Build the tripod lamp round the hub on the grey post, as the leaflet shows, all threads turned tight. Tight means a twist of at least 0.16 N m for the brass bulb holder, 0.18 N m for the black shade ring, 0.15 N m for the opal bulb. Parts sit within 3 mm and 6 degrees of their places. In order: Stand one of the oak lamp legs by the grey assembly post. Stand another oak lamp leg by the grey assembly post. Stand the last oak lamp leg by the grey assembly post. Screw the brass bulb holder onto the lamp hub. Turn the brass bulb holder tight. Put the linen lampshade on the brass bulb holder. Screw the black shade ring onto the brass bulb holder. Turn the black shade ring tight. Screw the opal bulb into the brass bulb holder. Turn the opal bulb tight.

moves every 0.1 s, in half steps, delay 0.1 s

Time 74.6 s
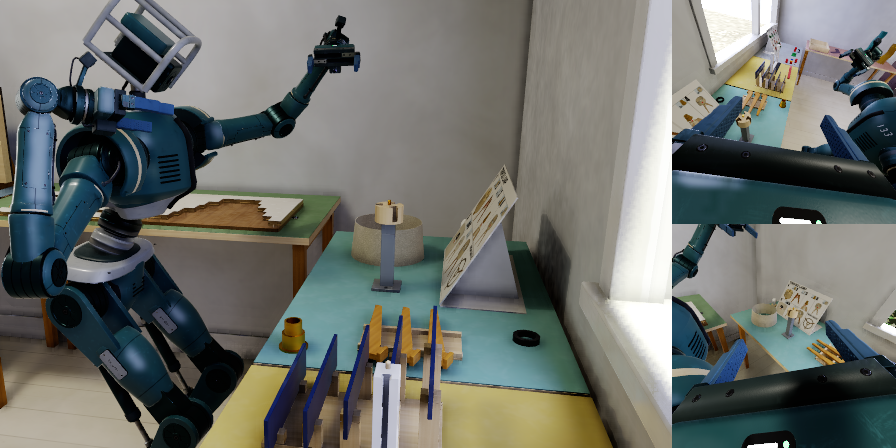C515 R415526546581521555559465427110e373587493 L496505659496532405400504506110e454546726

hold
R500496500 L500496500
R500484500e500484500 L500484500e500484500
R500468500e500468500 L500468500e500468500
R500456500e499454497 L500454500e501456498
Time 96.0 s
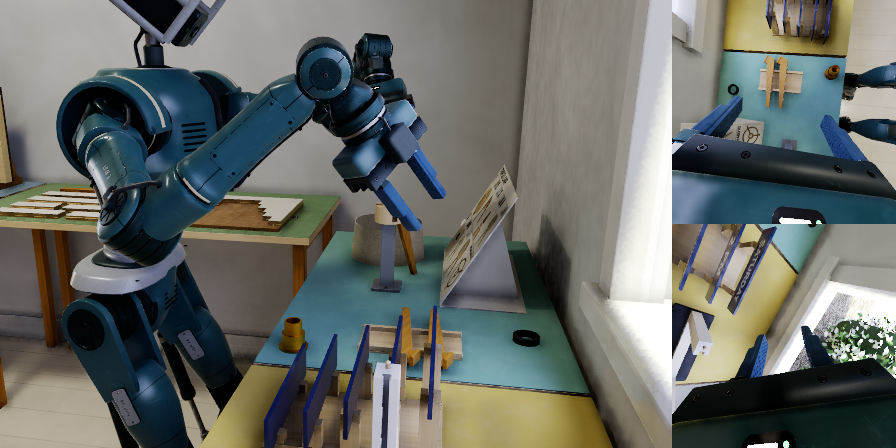C515 R526543428559579516561443555048e440547432 L524541558506587452406522528110e493527650

B497491457
B498493467
B498495477
B499498489
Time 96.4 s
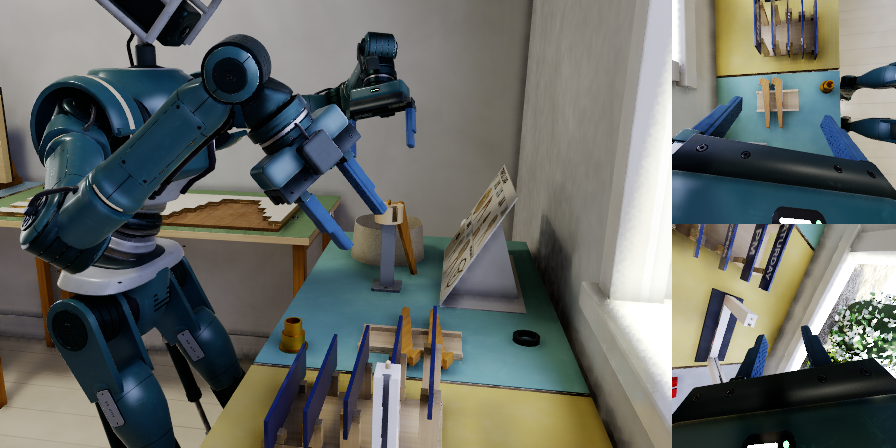C515 R507543410561579509567443547048e421547425 L521541540500587451410522539110e502527633

hold
hold
hold
R498500499
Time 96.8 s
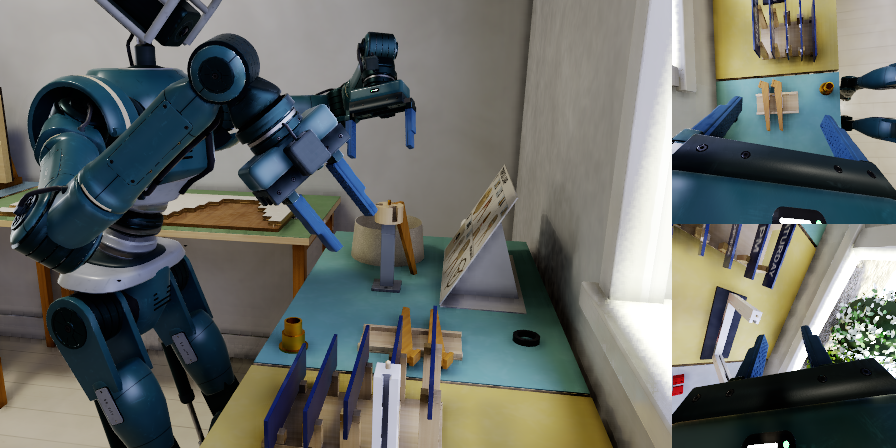C515 R506543409561579508568443547048e418547424 L521541539499587451411522540110e503527631

hold
hold
L500502500500500500460
L503510497506498500460
L509520493513496500460
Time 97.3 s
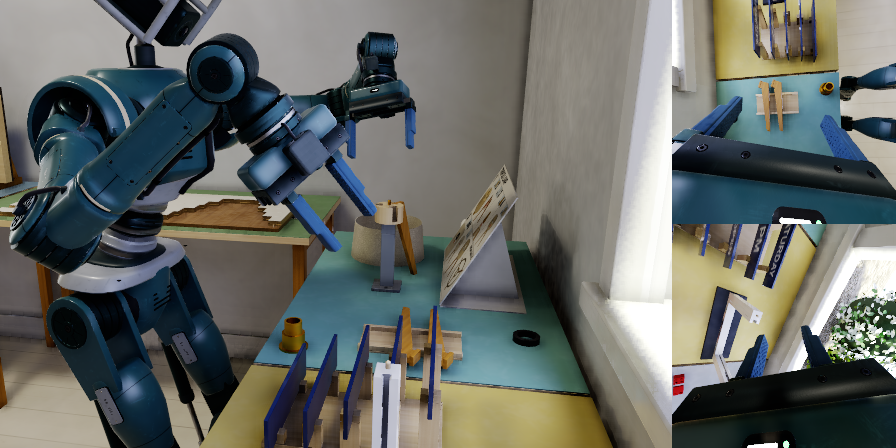C515 R505543409561579508568443547048e418547424 L521541539499587451411522540110e503527631

L514538486519492501460
L516560485523490500460
L520580482528490500465
L523594479532488501500
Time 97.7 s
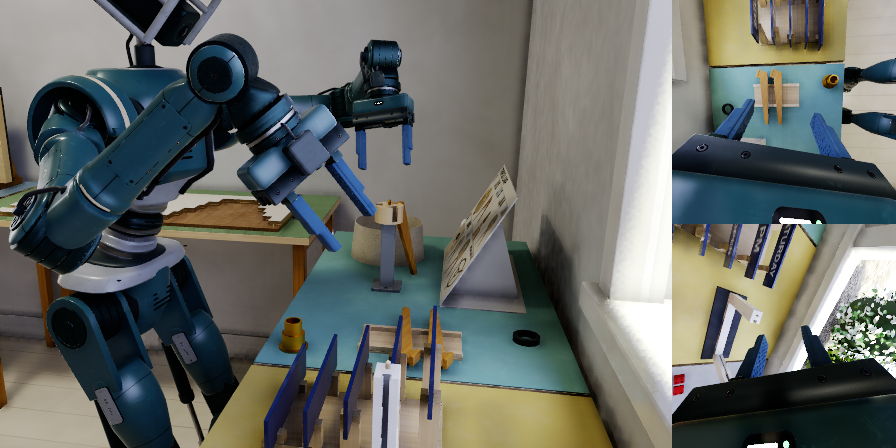C515 R505543409561579508568443547048e418547424 L524552536502594466408515537070e506528621

L523602479534486500500
L523606479534486500500
L523608479535484498500
L520608480533484497500
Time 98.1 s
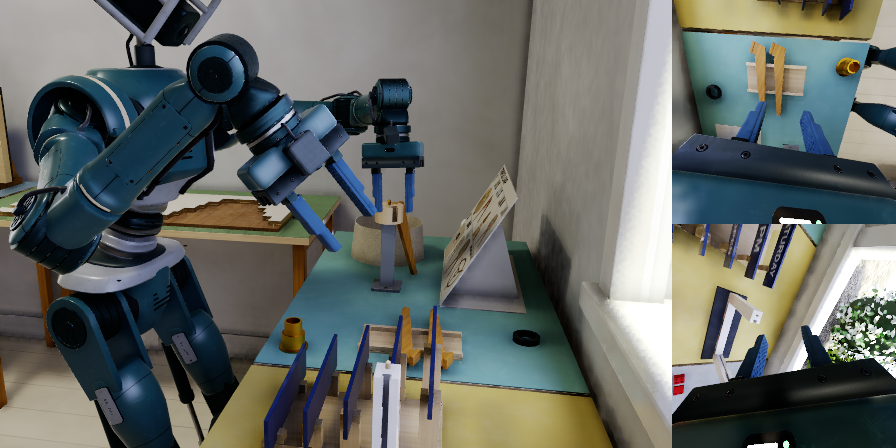C515 R505543409561579508568443547048e418547424 L528572532503599488405506531048e508531610

L520606480533486497500
L518606481533486497500
L515602482531486497500
L514596486527486495500
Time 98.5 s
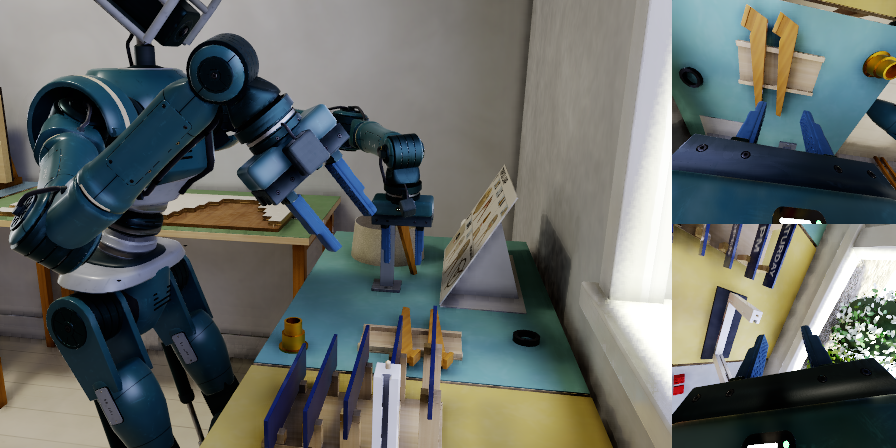C515 R505543409561579508568443547048e418547424 L533599527504598518402500520048e504540585

L510580491520490497500
L507564494516494497500
L505548498510496497500
L503532499
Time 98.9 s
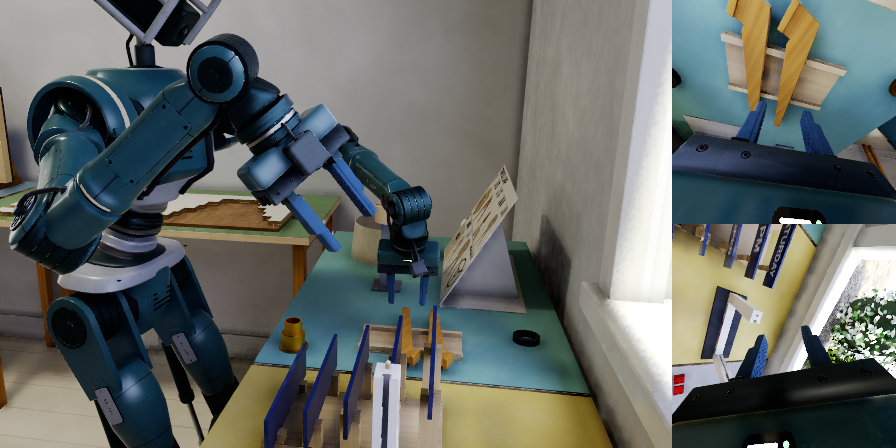C515 R505543409561579508568443547048e418547424 L535614525504594533401499513048e499545573

L502516501
hold
hold
hold
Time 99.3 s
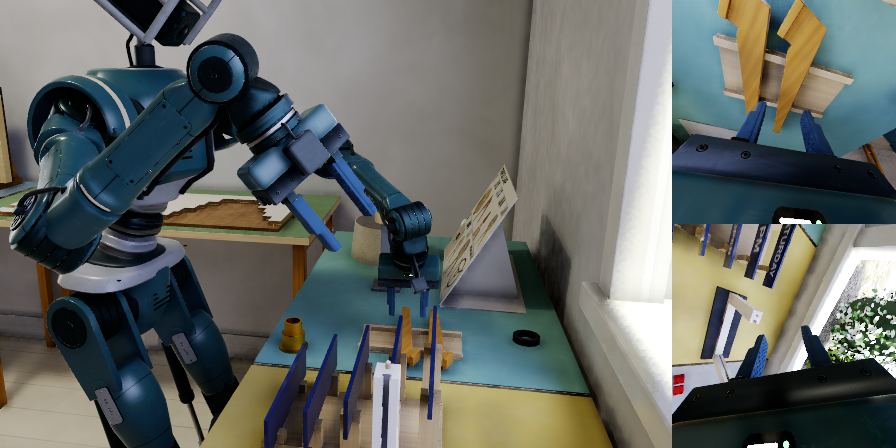C515 R505543409561579508568443547048e418547424 L535618525504594534401500513048e497547570

hold
L497510501
L497522503
L496534505
L496540505
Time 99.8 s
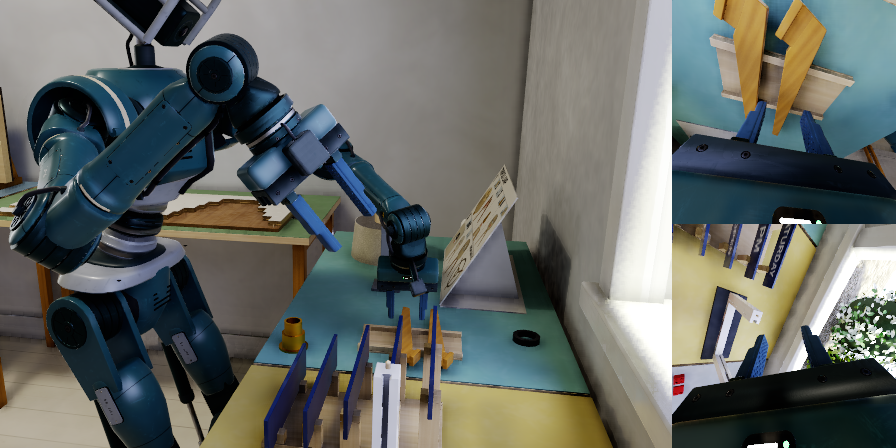C515 R505543409561579508568443547048e418547424 L535620526505594534401500513048e497548570

L497542503
L499538504
L499530502
L501522503
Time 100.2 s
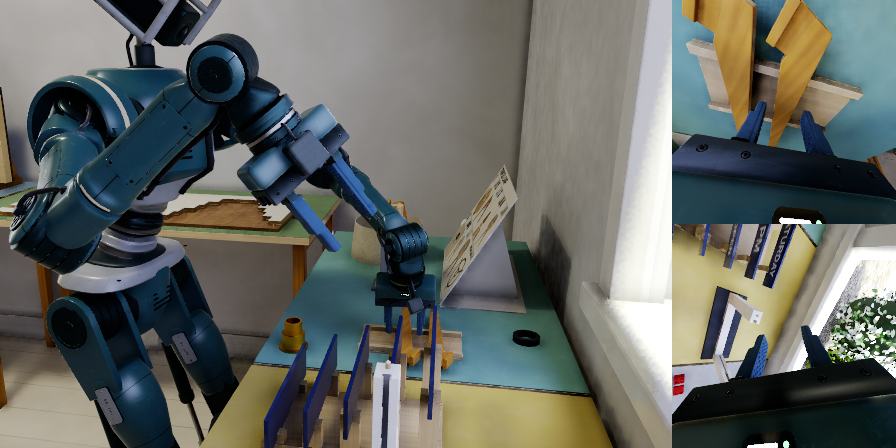C515 R505543409561579508568443547048e418547424 L534629527504594534401500513048e494553569

L501512503
hold
hold
hold
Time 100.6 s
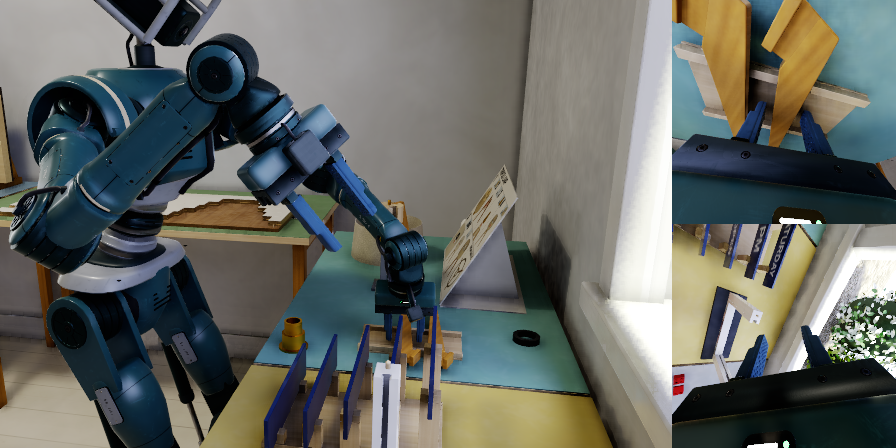C515 R505543409561579508568443547048e418547424 L534632527504594534401500513048e493554568

hold
L500500500500500500460
L500500500500500500460
L500500500500500500460
L500500500500500500465
hold
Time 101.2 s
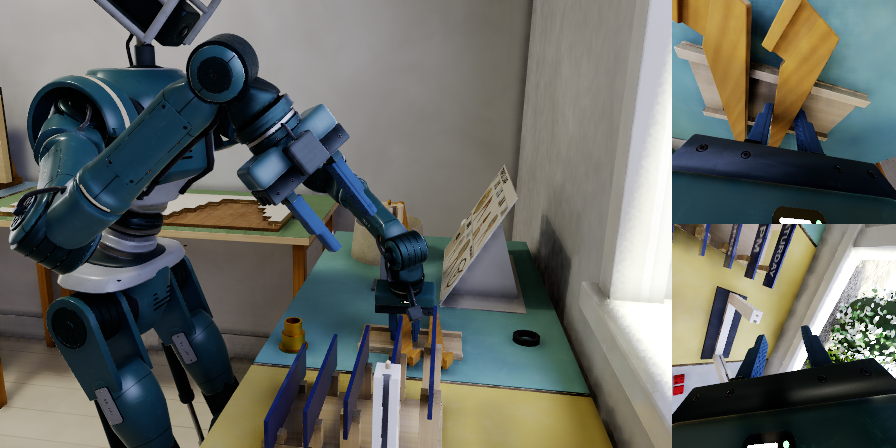C515 R505543409561579508568443547048e418547424 L534632527504594534401500513027e493554568

hold
L498494499
L496482500499498502500
L487468506495498507500
